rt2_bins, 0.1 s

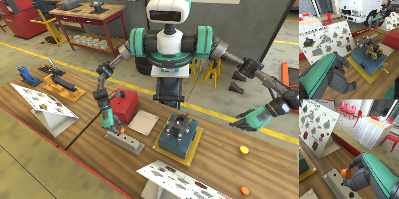R 568 -223 969, 0 40 -92, 100 9 3, 14, tips 15 27 124, 15 67 125, 6 45 63, -11 42 56, -22 42 51. L 491 347 1040, -35 -42 -84, -77 64 0, 29, tips 15 -16 124, 15 -77 125, 6 -44 74, -10 -40 66, -21 -39 59. Base. Camera 938 73 1647, -66 -19 -73, -17 98 -10

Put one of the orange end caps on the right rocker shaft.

0 128 138 132 138 131 127 254 128 128 128 128 128 128 128 128 128 128 128 128 128 128 128 128 128 128 128 128 128 179 128 128 128 128 128 128 128 128 128 128 128 128 128 128 128 128 128 128
